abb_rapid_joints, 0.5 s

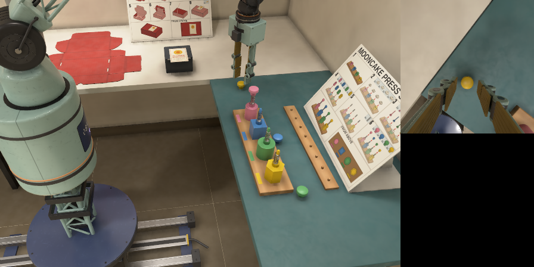R joints -17 46 107 0 27 -13, 749 214 864, 0 0 -100, 50 -87 0, 51. Torso joints 155. Base. Camera 417 -946 1627, 10 73 -67, 99 -14 0
MoveAbsJ [-16.6,46.1,107.2,0.0,26.8,-13.5], vmax, fine, tool0;
g_MoveTo 51.2;
Set_torso [155.4];
Set_base [0.0,0.0,0.0];

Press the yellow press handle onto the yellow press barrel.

MoveAbsJ [-16.5,47.9,107.3,0.2,24.8,-13.7], vmax, fine, tool0;
Set_base [-0.1,0.0,0.0];
